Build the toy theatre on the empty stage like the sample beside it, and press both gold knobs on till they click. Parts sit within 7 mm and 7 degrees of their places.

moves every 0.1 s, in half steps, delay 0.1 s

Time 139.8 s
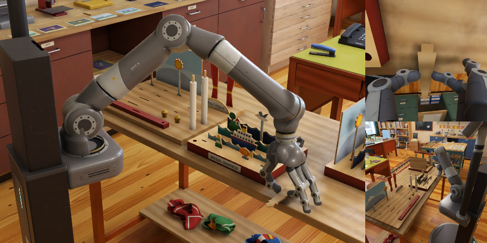C526 R576724580504599489573489432023t500475659i530596676m500522660r470596676e494614630

R499518503
R498518501
hold
R500504500t500512493i500499500m500482491
R500502500498500501500t500504498i500499500m500493498
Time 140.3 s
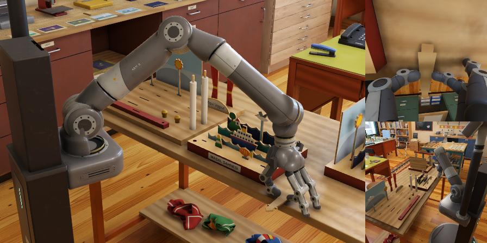C526 R576728581505599488572488431023t500476658i530596676m500522661r470595676e495615630

Rt500499500m500501500
Rt500497500m500502500
Rt500496500m500504500
Rt500495500m500505500
Rt500495500i500513494m500505500r500514492
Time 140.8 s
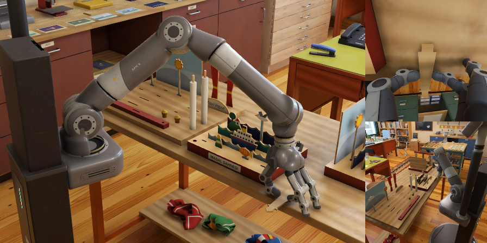C526 R576728581505599487572487432027t500474658i530595676m500524661r470595676e495615631

Rt500496500i500517491m500503499r500517491
Rt500497500i500523485r500519488
Rt500497500i500516488r500516489
R500498500i500512491r500513490
R500492500
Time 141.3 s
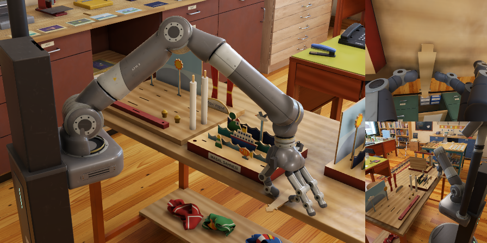C526 R576728581505599488572488432036t500469658i530618662m500528660r470616664e495615631

R500482500t500500501i500503497r500504496
R500466500t500501500r500502498
R500454500i500501499
R500454500i500503497
R500460500t500501500i500503497
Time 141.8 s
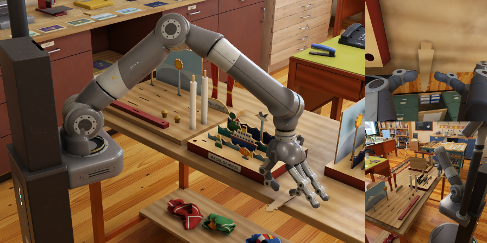C526 R576723581505599488572488432037t500468658i530621661m500529660r470624657e493612631

R500472500i500505496
R500484500
R501494502i500505496
hold
R500500500
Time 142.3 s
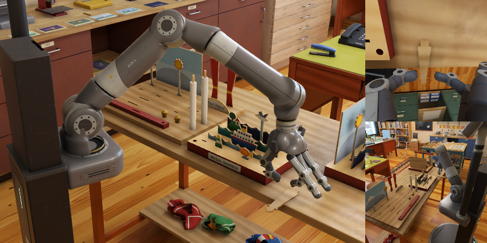C526 R577714581505599487572488432036t500469658i530623658m500529660r470624657e490610631

hold
hold
Rt500493508m500507507
Rt500477517m500526517
Rt500455519m500547518
Rt500451511m500551509
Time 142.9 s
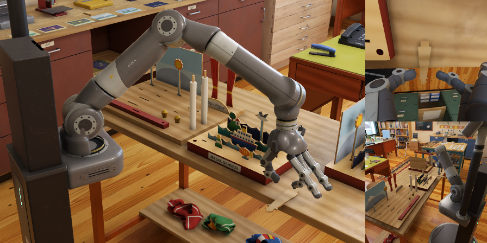C526 R577714581505599488572488432054t500461666i530625657m500538669r470624657e491610631

Rt500465503
Rt500480498m500517498
Rt500489497
Rt500494498
R500498500t500502499m500495500
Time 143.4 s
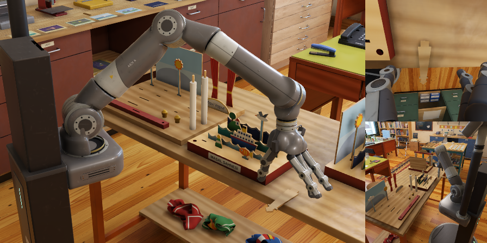C526 R577714581505599488572488432152t500412677i530625657m500590678r470624657e491610631

R500488500t500511500m500488500
R497474499t500511500m500488500
R493450494503502497500t500510499m500489499
R489430489505506496500t500507499m500489499
R479426480511514491500t500507500m500488500
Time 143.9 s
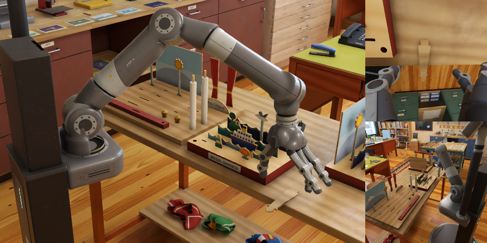C526 R576710581505599488572488431136t500419676i530625657m500578678r470624657e488607630

R474436474517520484500t500506500m500487500
R470452469521524483500t500507500m500487501
R468466470522524485500t500507499m500488500
R468476470522522485500t500508500m500488500
R467482468522522485500t500509500m500488500
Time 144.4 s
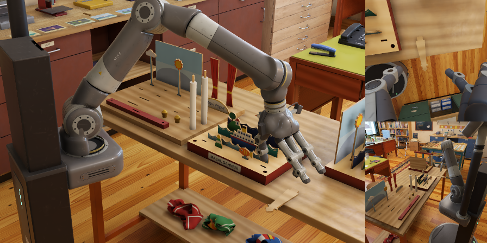C526 R569693574518598502556491417104t500430676i530625657m500557678r470624657e476597622

R469488467524522486500t500509500m500488500
R471492471525522488500t500510500m500488500
R471496471526522489500t500510500m500488500
R471498471526520489500t500510500m500488500
R473504470526520489500t500509500m500488500
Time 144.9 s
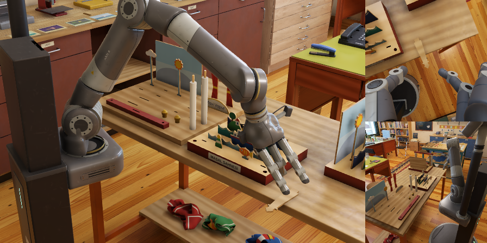C526 R561689565533593519536506407074t500443676i530625657m500540678r470624657e468592613

R473506472527520491500t500511500m500489500
R474508474529520492500t500512500m500495500
R475512476529520492500t500512500m500496500
R478516477529518492500t500512500
R478518479530518494500t500513500m500498500
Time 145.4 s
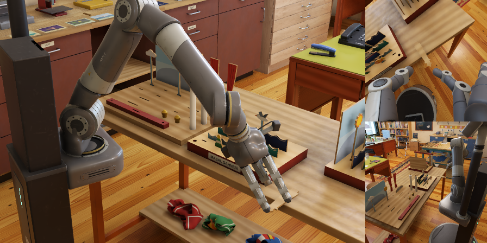C526 R554691558545582534519529406046t500458676i530625657m500527678r470624657e467592604

R480520478530518494500t500512500
R482522482530516494500t500505498i500498502m500491497r500498502
R485526485531514496500t500503500i500499500m500499500r500501500
R487530484533514497500t500506498i500499501m500493498r500499501
R488532486533514497500t500512497i500496503m500487495r500495504
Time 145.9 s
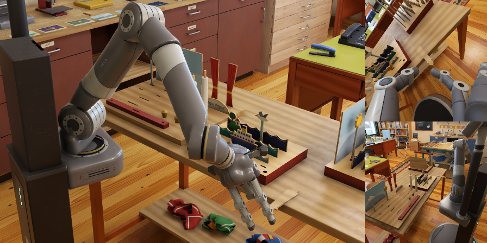C526 R550696553555569547508552415027t500471676i530625657m500521677r470624658e472597594

R488532487533514497500t500501500i500503498m500501500r500500499
R492534490534512499500t500498501i500504496m500508502r500505496
R494536491532510500500i500505496m500511504r500503497
R496538495532510500500t500498501i500505496r500503497
R497540499534510499500r500505496
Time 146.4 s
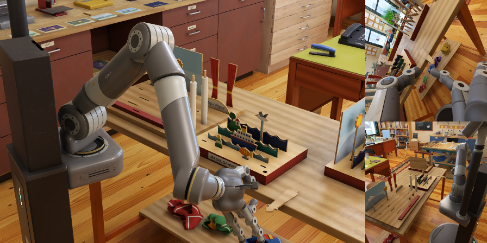C526 R547705550562551559499576435023t500475675i530621660m500521677r470620661e478607579

R500542500534508499500i500501499r500509492
R505542502535506501500i500501499r500508493
R509542507535506501500r500504496e524562458
R514544514535504501500r500500499
R522544523533504502500
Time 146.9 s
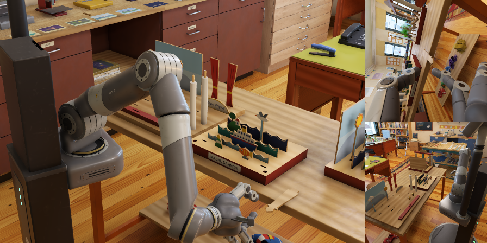C526 R548716551567528568494594467027t500473676i530623658m500524678r470625657e484622566

R529542529531502502500
R535534538520502502500r500501500
R537526539512502502500
R532516537
R526510526
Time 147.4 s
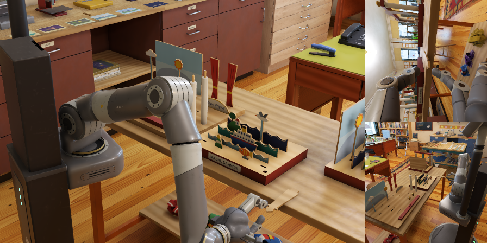C526 R556726559568512572492599491027t500473676i530623658m500524678r470626656e491636562

R518506518
R513502516
R508500510
R504500505
hold
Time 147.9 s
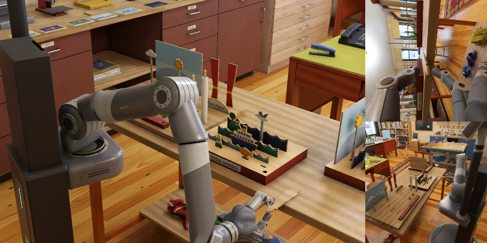C526 R561728565568512572492599491027t500473676i530623658m500524678r470625657e494637565

hold
hold
R507500506
R517500515500498500500
R525502524
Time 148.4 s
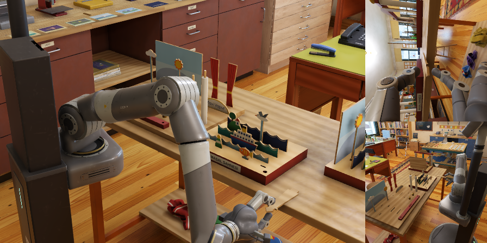C526 R562728565568512572491599491027t500473676i530623658m500524678r470625657e494637566

R528504525
R522504523
R512502514
R505500507
hold
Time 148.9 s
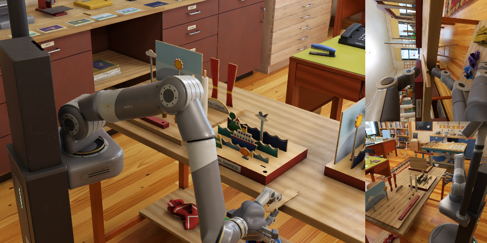C526 R568729571568512573492599491027t500473676i530623658m500524678r470625657e497638570

hold
Rt500504500m500495500
hold
Rt500504500m500494500
Rt500504500m500494500
Rt500504500m500494500
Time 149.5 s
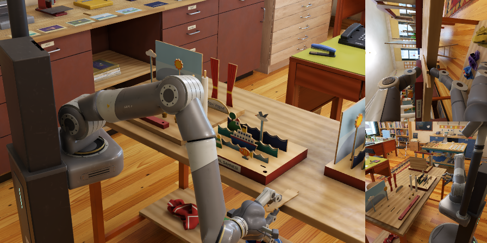C526 R568729571568512573492599491021t500476676i530623658m500520678r470625657e497638570

Rt500504500m500494500
Rt500504500m500494499
Rt500504500m500494499
Rt500504500m500495500
Rt500504500m500496500
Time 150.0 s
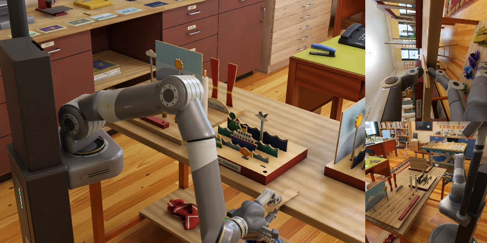C526 R568729571568512573492599491005t500482676i530623658m500511678r470625657e497638570

Rt500500501m500499500
Rt500510495i500499500m500483491r500498502
Rt500522489i500496503m500467480r500494505
Rt500530483i500493506m500458470r500491508
R500498500t500528484i500494505m500459471r500492507
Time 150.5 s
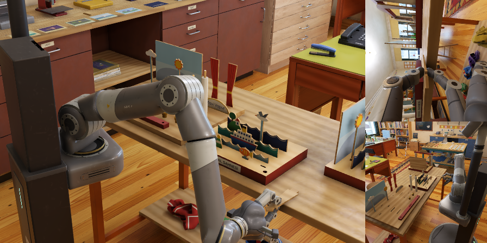C526 R568729571568512573492599491000t500485675i530617664m500507677r470621660e497638570

R500492500t500528484i500495504m500458471r500492506
R500486500t500528485i500495503r500492506
R500482500i500496503
R501482502i500497502r500498501
R501482502i500495503
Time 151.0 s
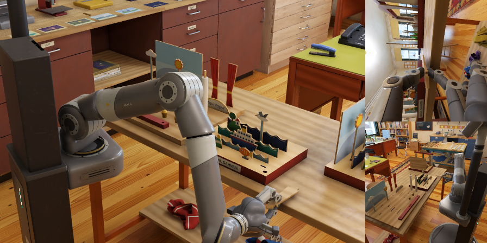C526 R568726571568512573491599491000t500486674i530610669m500507677r470609670e497636571

R500482500i500498501
Ri500498501r500497502
R498496501i500497502r500495503
hold
hold
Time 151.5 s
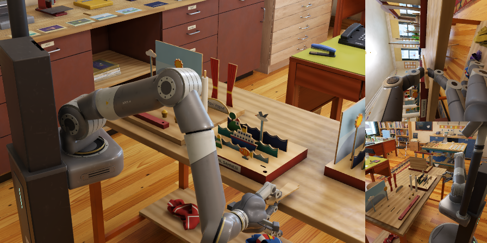C526 R568723571568512573491599491000t500486674i530605672m500507677r470604672e496633572

hold
R502496499i500501499r500498501
R500486500e503488503
R500476500i500500499e503476503
R500470500i500498501r500498501e502468499
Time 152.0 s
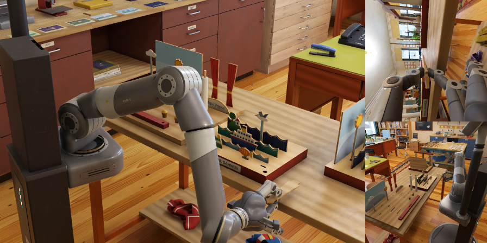C526 R568720571568512573492599491000t500486674i530604672m500507677r470602674e496632572

R500462500i500496502e500462500
R500452500i500495503e499454503
R498446501e497450503
R500452500e498454501
R500458500e500458500
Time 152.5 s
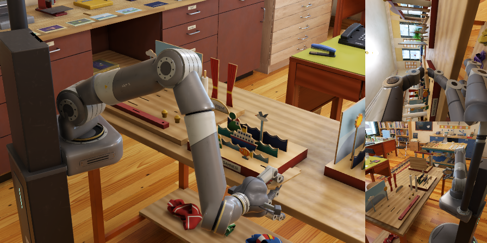C526 R568709571568512573492599491000t500486674i530599675m500507677r470600674e496620573

R500458500e500458500
R500458500e500458500
R500458500e500458500
R500458500e500458500
R500460500e500460500
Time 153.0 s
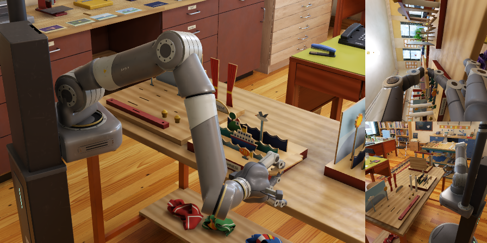C526 R568696571568512573491599491000t500486674i530598676m500507677r470600674e496608573

R500462500e500462500
R500460500e500460500
R500458500e500458500
R498460501e500460500
R499462503e500460500
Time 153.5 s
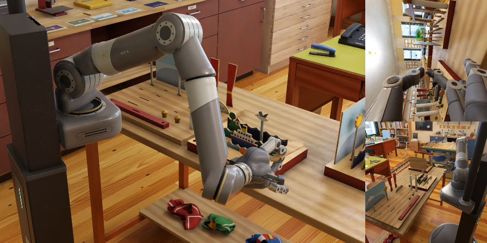C526 R568685571568512573492599491000t500486674i530598676m500507677r470600674e496597573

R501460502e500460500
R500460500e500460500
R500462500e500462500
R500460500e500462500
R500460500e500460500
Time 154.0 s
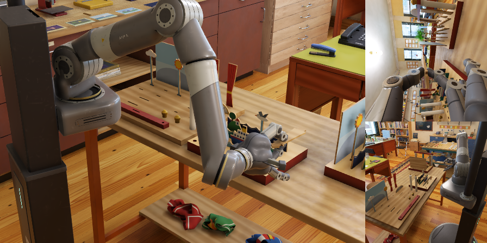C526 R568674571568512573491599491000t500486674i530598676m500507677r470600674e496586573

R500460500e499460498
R500462500e499462498
R500464500e500464500
R500468500e502468499
R500478500e503474497
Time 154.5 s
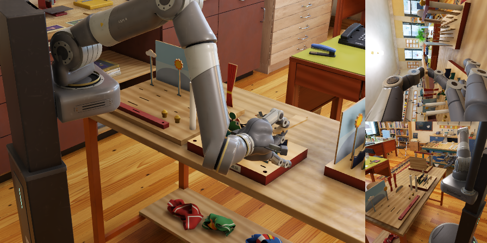C526 R568664571568512573491599491000t500486674i530598676m500507677r470600674e496575573

R500488500e503484497
hold
hold
hold
hold
hold
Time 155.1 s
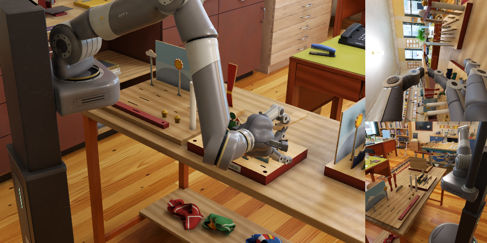C526 R568661571568512573492599491000t500486674i530598676m500507677r470600674e496572572

R499486503
R500472506
R505454522497500503500
R510440541492500507500
R516438565485500515500
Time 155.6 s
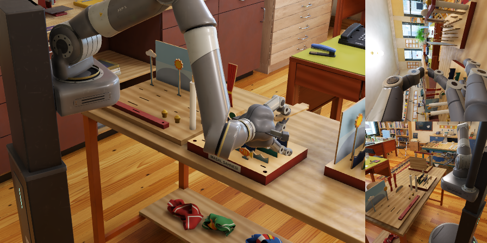C526 R569656573568514572490599490000t500486674i530598676m500507677r470600674e495566576

R521448582476500521500
R524462592473498524500
R525476593476500525500
R524486592475500523500
R524492590473500524500
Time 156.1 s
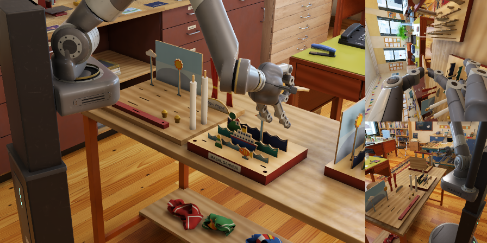C526 R575644598561543566470590469000t500486674i530598676m500507677r470600674e489546605

R523498588474500526500
R521504584474500526500
R520512580473500524500
R518516577473500524500
R518522570473502524500e493516578
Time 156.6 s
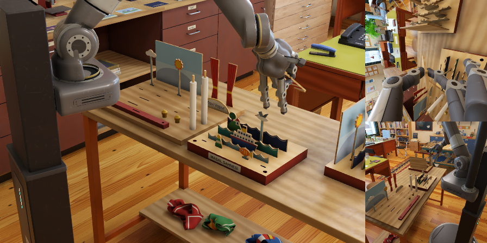C526 R580645619549569553453572449000t500486674i530598676m500507677r470600674e481539629

R516528565475502523500e502526579
R514534561475500523500
R514538555473500524500
R511544549474500526500
R510550546476500525500
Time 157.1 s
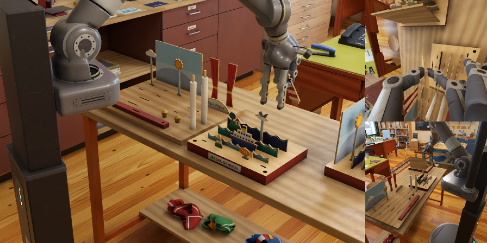C526 R584655638528591531438542433000t500486674i530598676m500507677r470600674e482547650

R508554540475502523500
R504558537473500524500
R505560535473500524500
R506564530475500523500
R504562524479500522500
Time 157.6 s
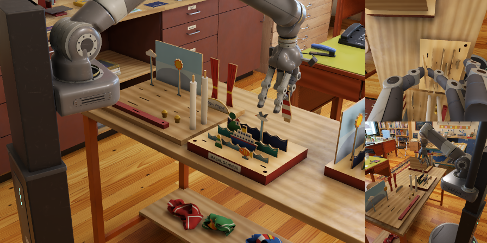C526 R585671648505600506432508427000t500486674i530598676m500507677r470600674e490567665

R501558519482500518500
R499554513486500512500
R499548509493500505500
R499534503498500501500
R499522498
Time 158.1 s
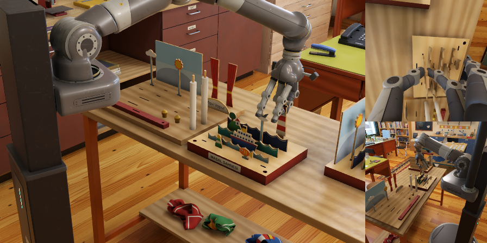C526 R585686652493599492432489427000t500486674i530598676m500507677r470600674e497585670

R499512498
R500506500
hold
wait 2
R500502500
R499506498
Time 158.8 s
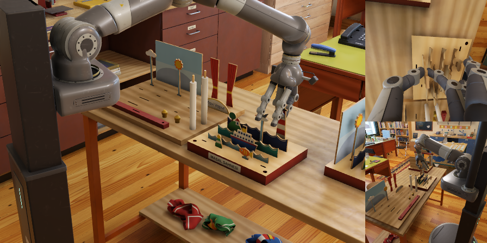C526 R585689651493599492432490427000t500486674i530598676m500507677r470600674e497587670

R499514498501500502500
R500520500
R502522499
R500522500
R498516501
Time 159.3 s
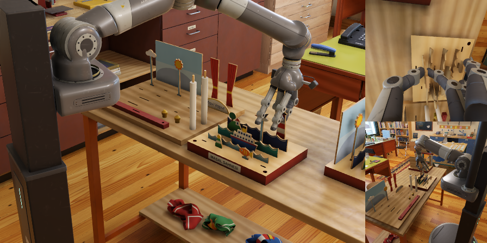C526 R585693651492599493432489427000t500486674i530598676m500507677r470600674e498590669

R500508500
hold
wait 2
Rt500514493m500477488
Rt500499500m500499500
Rt500499500m500501500
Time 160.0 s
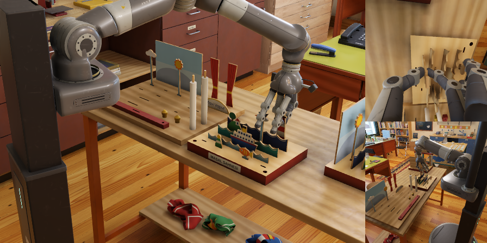C526 R585695651492599493432489427000t500486675i530598676m500507677r470600674e499591669

Rt500498500m500502500
Rt500497500m500503500
Rt500497500m500503500
Rt500497500
Rt500499500i500511494m500505500r500510494
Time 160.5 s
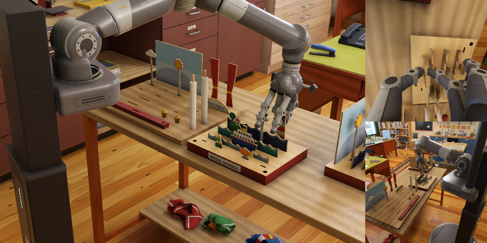C526 R585695651492599493432489427007t500481675i530598676m500512677r470600674e499591669

Ri500519488m500505500r500515491
Rt500500501i500518488r500519487
R501494502t500499501i500514489m500503501r500512491
R502484504i500510492r500508494
R503468503i500507494r500506495
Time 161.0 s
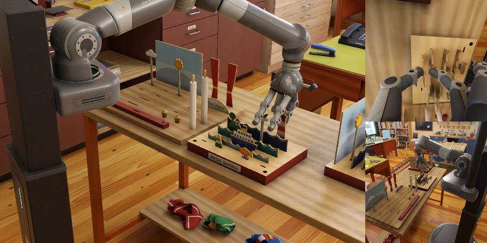C526 R585695651492599493432489427013t500480676i530617663m500517678r470618663e499591669

R503452501
R500444500i500501499
R500444500i500503497
R497446503r500501499
R491446510500498500500
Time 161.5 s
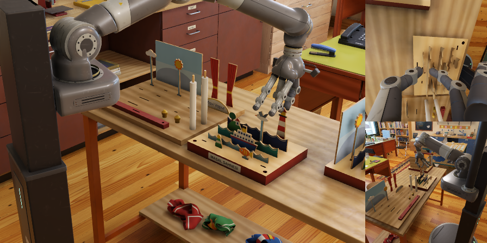C526 R585681652493599493432490427014t500480676i530622659m500518678r470624658e497584669

R481442523500490500500
R469438536503478501500
R461438546504468500500e454448521
R458444550504464500500
R457448552503464501500
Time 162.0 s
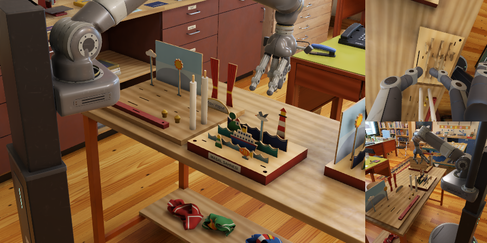C526 R578664661495600494447492416014t500480676i530622659m500518678r470625657e488572672

R455452553503466501500
R455456555504466500500
R454456556504464500500
R452458558503464501500
R452460558503466501500
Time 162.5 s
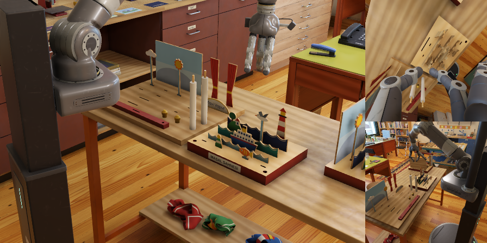C526 R565651676497600496479496402014t500480676i530622659m500518678r470625657e473557674

R451462559504466500500
R451464559504466500500
R451466559502464499500
R451468559502464499500
R451470559502466499500
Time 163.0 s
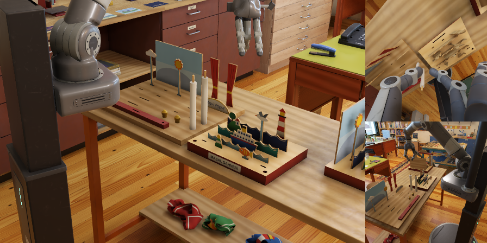C526 R551641693499600498513498401014t500480676i530622659m500518678r470625657e460547674

R451472559504466498500
R451476559504464498500
R451478559502464499500
R451480561502466499500
R451482561502466499500
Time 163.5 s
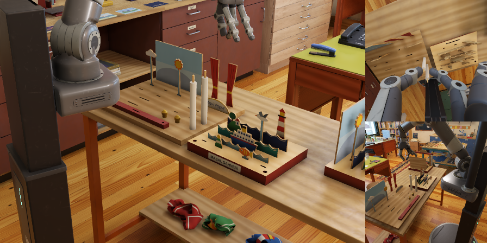C526 R537634709501600501546500411014t500480676i530622659m500518678r470625657e449540671

R451486559502466499500
R451488559503464497500
R452490558503464497500
R451494559501466497500
R451498559501466497500
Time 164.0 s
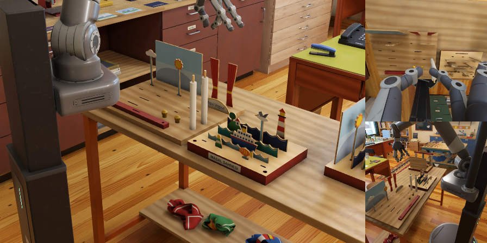C526 R523631726503600503573500432014t500480676i530622659m500518678r470625657e442537670

R451500559503464497500e478500509
R452502558503464497500
R452508556500466496500
R452510558500466496500
R452512558501466497500
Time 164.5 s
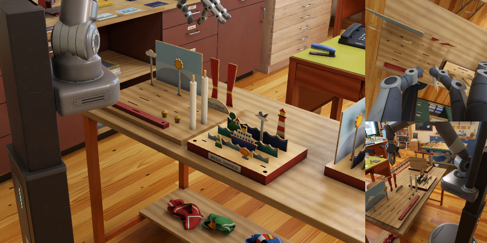C526 R511631741505600505590497457014t500480676i530622659m500518678r470625657e437537673

R452514556500466496500
R454518556500464496500
R452520556502464495500
R454520556502466495500
R454522556500466496500
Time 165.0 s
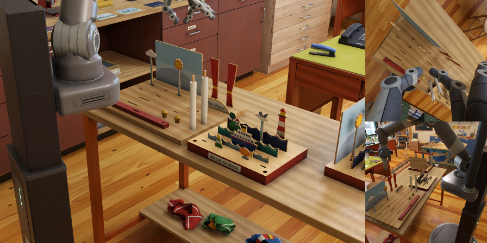C526 R496637758508599508600493494014t500480676i530622659m500518678r470625657e434540677

R455526555500466496500
R455530555500466494500
R455532553500466494500
R465524540500472496500
R486510519
